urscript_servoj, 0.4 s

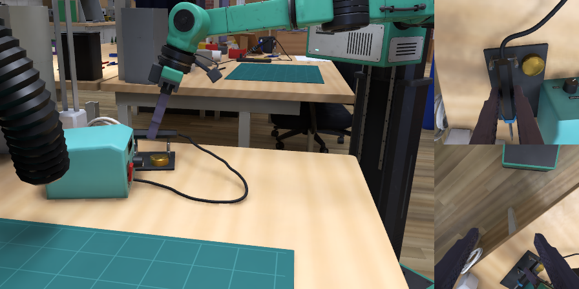R joints 123 45 -106 89 -67 98 -137, 427 -143 240, 0 0 -100, 0 100 0, 80. L joints 89 -5 -101 44 90 -63 21, 638 -43 60, 29 -16 -94, 50 87 0, 19. Torso joints 648. Camera 1000 706 299, -55 -78 -31, -82 57 2
servoj([2.1477, 0.7828, -1.8567, 1.5560, -1.1726, 1.7090, -2.3985]) # right
rq_move(0) # right
servoj([1.5485, -0.0793, -1.7606, 0.7735, 1.5665, -1.1010, 0.3613]) # left
rq_move(195) # left
set_torso([0.648])

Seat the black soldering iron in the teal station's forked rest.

servoj([1.5023, -0.1000, -1.7689, 0.7352, 1.5440, -1.0668, 0.3517]) # left
rq_move(255) # left
